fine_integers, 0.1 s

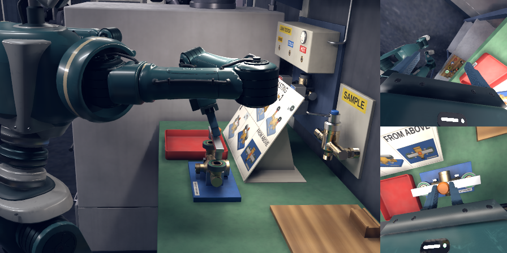R 394 -267 165, 23 -23 -95, -71 -71 0, 28. L 371 170 174, -2 1 -100, 89 -46 -2, 110. Base. Camera -455 -892 545, 72 61 -33, 65 -76 3
39420,-26672,16539,27560,-11394,4582,2751,37060,17017,17429,-26711,-16193,154,11000,0,0,0

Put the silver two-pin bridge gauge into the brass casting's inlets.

39188,-26534,16334,27464,-11427,4755,0,37039,17038,17434,-26712,-16197,154,11000,3,5,3
